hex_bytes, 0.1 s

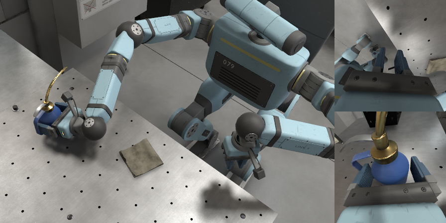R -293 932 741, -88 26 39, 40 1 91, 91. L 294 888 579, 0 100 0, -99 0 -15, 26. Camera 1864, 8 76 65, 100 -10 0

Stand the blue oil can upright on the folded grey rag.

8017FA81080080080007A800800800800800800BA1
